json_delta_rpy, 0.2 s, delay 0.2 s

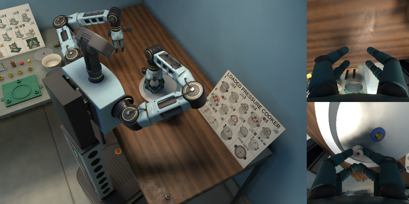R 313 -93 217, -11 -14 -98, 77 -64 0, 20, tips 18 -17 131, 19 19 131, -19 6 127, -19 -6 127. L 364 296 222, 0 0 -100, -41 -91 0, 39, tips 18 28 131, 19 -28 131, -19 -27 131, -19 27 131. Base. Camera -290 -797 1282, 40 47 -78, 76 -65 0

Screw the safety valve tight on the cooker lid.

{"right": {"position": {"x": -0.7, "y": 2.2, "z": -0.2}, "rotation": {"roll": -0.1, "pitch": 0.1, "yaw": -5.8}, "grip": 0.04}}
